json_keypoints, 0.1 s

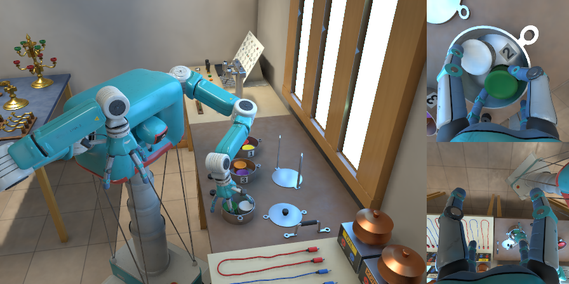R 315 -301 1162, 0 0 -100, 0 100 0, 126, tips 0 -73 123, 72 0 123, 0 72 123, -72 0 123. L 443 51 820, 18 14 -97, 60 -80 -1, 50, tips 0 32 123, 75 0 122, 0 -32 123, -76 0 122. Base. Camera 978 -812 1761, -49 69 -54, 83 56 -3
{"right": {"points": [315.0, -301.1, 1281.6, 314.8, -373.7, 1161.3, 314.9, -227.6, 1161.9], "thumb": [0.0, -72.6, 123.2], "index": [72.4, 0.0, 123.3], "middle": [0.0, 72.4, 123.3], "ring": [-72.4, 0.0, 123.3]}, "left": {"points": [421.6, 33.6, 936.4, 464.0, 22.6, 819.4, 421.8, 78.5, 819.7], "thumb": [0.0, 31.8, 123.2], "index": [75.5, 0.0, 122.1], "middle": [0.0, -31.7, 123.3], "ring": [-76.0, 0.0, 121.8]}, "base": [0.0, 0.0, 0.000]}

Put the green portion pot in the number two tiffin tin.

{"right": {"points": [314.8, -301.0, 1281.7, 314.5, -373.5, 1161.4, 314.7, -227.4, 1162.0]}, "left": {"points": [421.1, 33.7, 937.0, 464.8, 21.2, 820.0, 420.3, 80.0, 820.3], "thumb": [0.0, 34.3, 123.1], "index": [75.3, 0.0, 122.2], "middle": [0.0, -34.2, 123.3], "ring": [-76.8, 0.0, 121.2]}, "base": [0.0, 0.0, -0.001]}
